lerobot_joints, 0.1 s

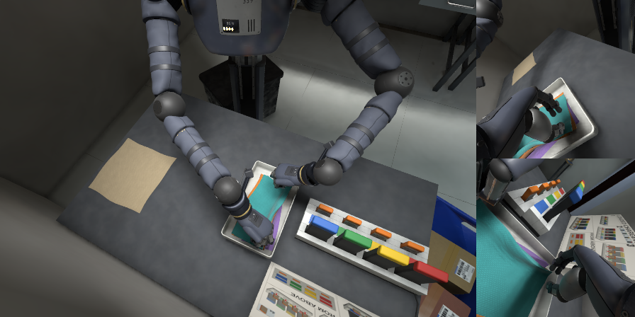R joints 52 -1 -59 49 -132 46 147, 653 70 73, 24 -10 -97, 39 92 0, 20, tips 15 29 124, 24 64 125, 6 65 125, -10 40 65, -22 39 60. L joints 53 42 -74 84 101 -69 -84, 465 159 75, 1 0 -100, 40 92 0, 18, tips 15 -30 124, 24 -63 125, 6 -63 125, -10 -40 66, -21 -39 59. Torso joints 797. Base. Camera 820 71 891, -47 -9 -88, -7 100 -6
{"right_j1.pos": 52.4, "right_j2.pos": -0.6, "right_j3.pos": -58.7, "right_j4.pos": 49.4, "right_j5.pos": -131.5, "right_j6.pos": 46.1, "right_j7.pos": 146.6, "right_grip.pos": 21, "right_thumb_x.pos": 15.4, "right_thumb_y.pos": 28.9, "right_thumb_z.pos": 124.1, "right_index_x.pos": 23.9, "right_index_y.pos": 63.9, "right_index_z.pos": 125.1, "right_middle_x.pos": 6.3, "right_middle_y.pos": 64.8, "right_middle_z.pos": 125.4, "right_ring_x.pos": -9.6, "right_ring_y.pos": 40.3, "right_ring_z.pos": 65.4, "right_little_x.pos": -21.5, "right_little_y.pos": 38.7, "right_little_z.pos": 59.7, "left_j1.pos": 52.7, "left_j2.pos": 42.0, "left_j3.pos": -73.8, "left_j4.pos": 83.8, "left_j5.pos": 101.4, "left_j6.pos": -69.3, "left_j7.pos": -83.9, "left_grip.pos": 19, "left_thumb_x.pos": 15.2, "left_thumb_y.pos": -30.2, "left_thumb_z.pos": 124.3, "left_index_x.pos": 23.8, "left_index_y.pos": -63.1, "left_index_z.pos": 125.2, "left_middle_x.pos": 6.1, "left_middle_y.pos": -63.4, "left_middle_z.pos": 125.2, "left_ring_x.pos": -9.9, "left_ring_y.pos": -40.0, "left_ring_z.pos": 66.3, "left_little_x.pos": -21.5, "left_little_y.pos": -38.7, "left_little_z.pos": 59.5, "t1.pos": 797.4, "forward.pos": 0.0, "left.pos": 0.0, "turn_left.pos": 0.0}

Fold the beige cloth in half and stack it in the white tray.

{"right_j1.pos": 53.5, "right_j2.pos": 0.4, "right_j3.pos": -58.4, "right_j4.pos": 52.9, "right_j5.pos": -132.1, "right_j6.pos": 49.1, "right_j7.pos": 148.8, "right_grip.pos": 21, "right_thumb_x.pos": 15.3, "right_thumb_y.pos": 28.7, "right_thumb_z.pos": 124.3, "right_index_x.pos": 24.0, "right_index_y.pos": 63.8, "right_index_z.pos": 125.1, "right_middle_x.pos": 6.3, "right_middle_y.pos": 64.7, "right_middle_z.pos": 125.4, "right_ring_x.pos": -9.6, "right_ring_y.pos": 40.4, "right_ring_z.pos": 65.6, "right_little_x.pos": -21.1, "right_little_y.pos": 38.8, "right_little_z.pos": 59.2, "left_j1.pos": 54.0, "left_j2.pos": 43.1, "left_j3.pos": -73.0, "left_j4.pos": 86.3, "left_j5.pos": 101.8, "left_j6.pos": -70.9, "left_j7.pos": -81.6, "left_grip.pos": 19, "left_thumb_x.pos": 15.2, "left_thumb_y.pos": -30.2, "left_thumb_z.pos": 124.3, "left_index_x.pos": 23.9, "left_index_y.pos": -63.8, "left_index_z.pos": 125.5, "left_middle_x.pos": 6.4, "left_middle_y.pos": -63.9, "left_middle_z.pos": 125.7, "left_ring_x.pos": -10.0, "left_ring_y.pos": -40.1, "left_ring_z.pos": 65.7, "left_little_x.pos": -21.3, "left_little_y.pos": -38.7, "left_little_z.pos": 59.6, "t1.pos": 797.2, "forward.pos": 0.0, "left.pos": 0.0, "turn_left.pos": 0.0}
